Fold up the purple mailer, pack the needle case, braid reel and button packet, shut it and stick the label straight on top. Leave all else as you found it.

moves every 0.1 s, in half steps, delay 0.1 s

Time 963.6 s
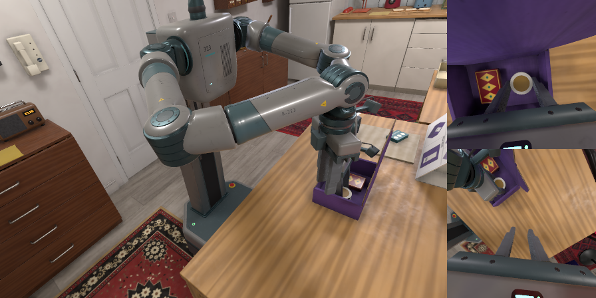C536 R551617363500600500511500401035e465562353 L583668399510599491438500422058e592576483

L498512500
hold
hold
L498502500
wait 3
L498454500
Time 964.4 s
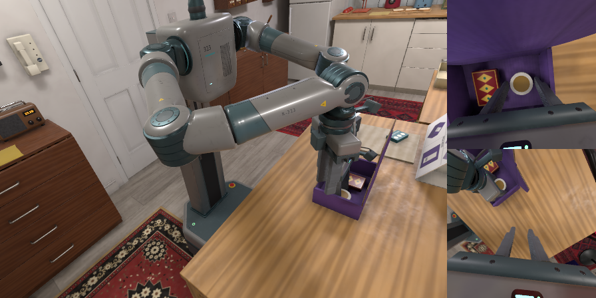C536 R551617363500600500511500401035e465562353 L583670399511599492438500422071e591578482

L498410500
L500374500e537426522
L499372506500500500504e538420526
L510392520500502500500
L525420538500504500507
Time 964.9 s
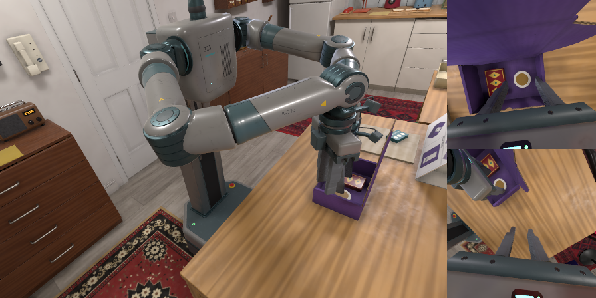C536 R551617363500600500511500401035e465562353 L583654399511599491438500422075e594569483

L546456566502506500500
L564480588502508500507
L577498607502510500500e573494625
L583504616500512500508e571496634
L584506621500512500500e566494642
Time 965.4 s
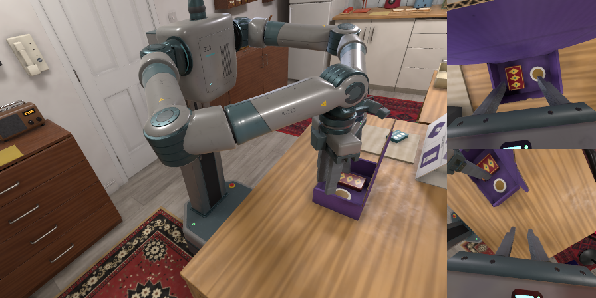C536 R551617363500600500511500401035e465562353 L594644414511599490434500425097e605562497

L584508621502512500508e557498644
L586508621502512500500e549500644
L586508619502512500506e541500645
L593508616502512500500e533498643
L601506610500512500500e524500633
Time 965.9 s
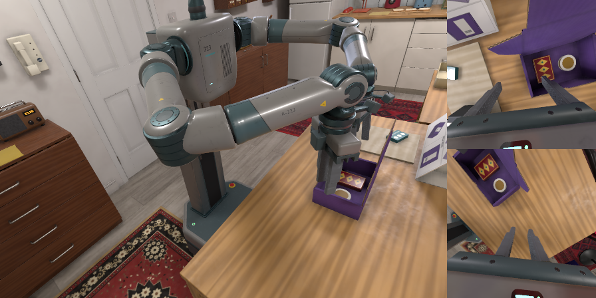C536 R551617363500600500511500401035e465562353 L612646438510599490428500431111e615561523

L609508597500514500500e517500620
L618508585500516500500
L626510574502518500500
L631508569502518500500
L634510565500518498500
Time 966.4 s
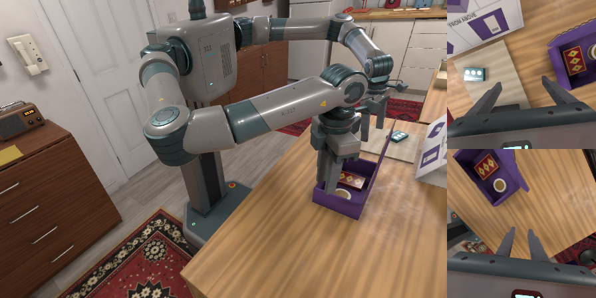C536 R551617363500600500511500401035e465562353 L635647457508599489421499439111e618560544

L634510565500518498500e500508539
L632510565500518498500
L628510562500518498500
L611514555500516498500
L591522545500514498500
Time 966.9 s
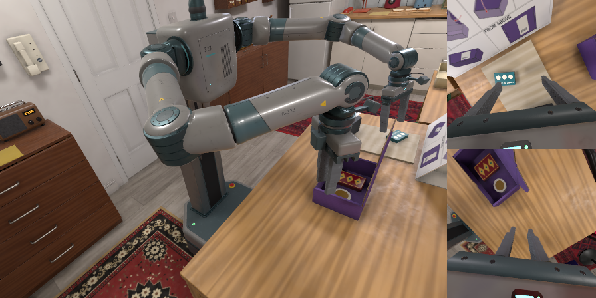C536 R551617363500600500511500401035e465562353 L662649470506599488414499450111e618561550

L563542533
L539560520
L518556512
hold
hold
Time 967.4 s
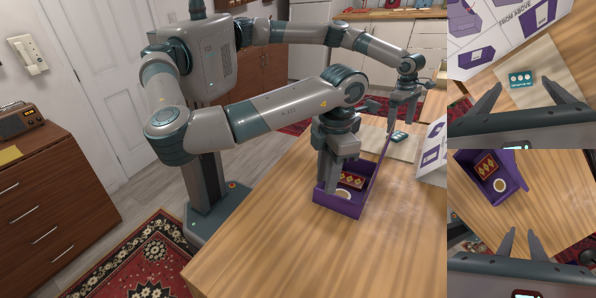C536 R551617363500600500511500401035e464563353 L673657476506599488411499454111e618567548

hold
hold
hold
L496518499
L496538497
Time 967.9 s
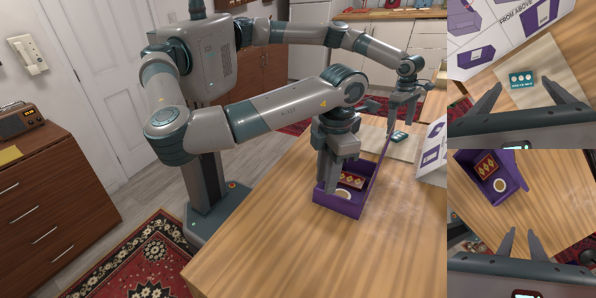C536 R551617363500600500511500401035e464562353 L673659476506599488411500454111e618568548

L495552497e492534480
L495554497500500500460e489534482
L496540499500500500460
L496524501500500500460
L496512501500500500490
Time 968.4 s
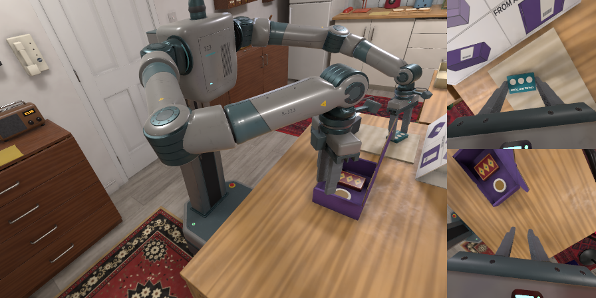C536 R551617363500600500511500401035e464562353 L673667475506599488411500454074e617572545

L496512501500500500490
L496512501500500500490
L496510501500500500490
L495494503500500500490
L495474503
L496454501
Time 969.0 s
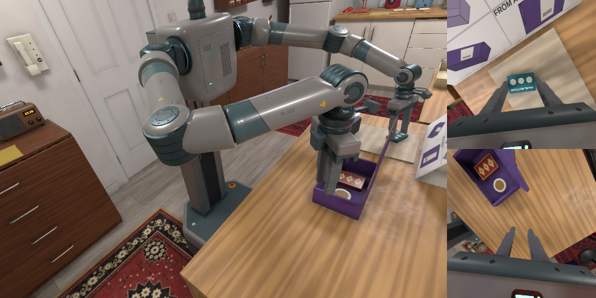C536 R551617363500600500511500401035e465562353 L673667475506599487411500454073e617572545

L494440501
L492452500
hold
hold
L498498500
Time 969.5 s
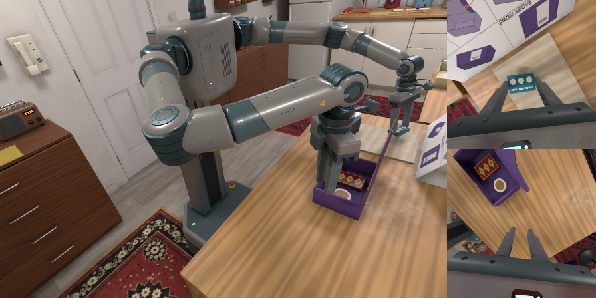C536 R551617363500600500511500401035e464562353 L673659476506599487411500454073e617568548

hold
L496498499
hold
hold
L494496501
hold
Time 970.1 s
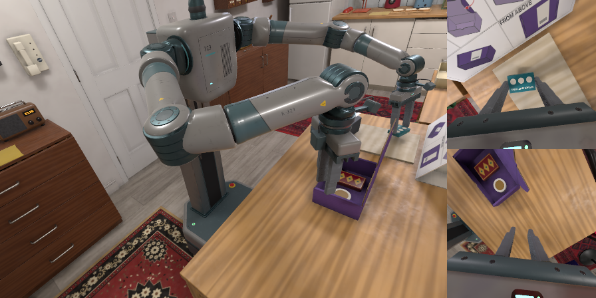C536 R551617363500600500511500401035e464562353 L673659475506599487411500454073e617568548

hold
hold
hold
L491472496
L483448493e502476511
L464440485500496498500
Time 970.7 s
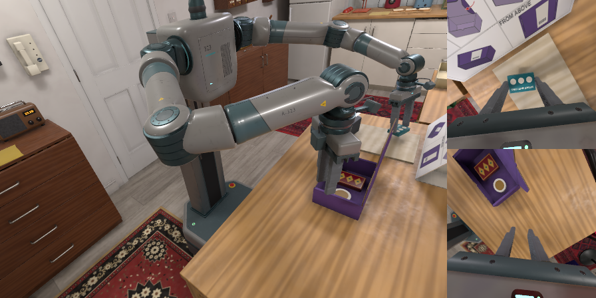C536 R551617363500600500511500401035e464562353 L673658475506599487411500454073e618567548

L442452476502490500500
L414470462502484500500
L392482450500480502500
L377486443500478502500e501492496
L371488442500476502500
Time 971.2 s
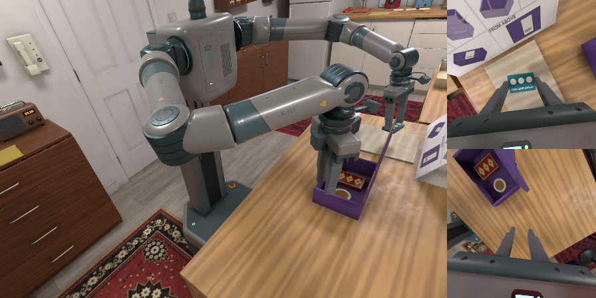C536 R551617363500600500511500401035e464562353 L662649470508599488415501448073e618562551

L367488439500476502500
L365490439500476500500
L368490437500476500500
L370490435500476500500e497500453
L374492428500478502500e494502436
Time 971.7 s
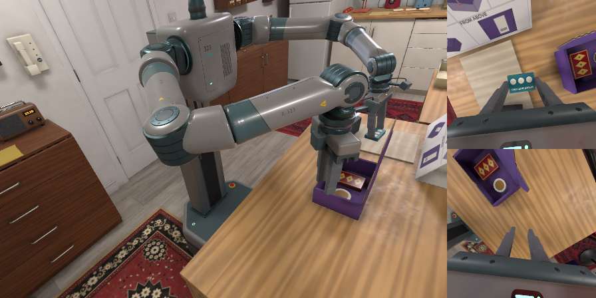C536 R551617363500600500511500401035e465562353 L634646456510599489426501433073e618560545

L380492417500480502500e491502423
L390494405500486502500e485508409
L401494395500490500500e479508398
L408496388500492500500e474508395
L412496387500494500500
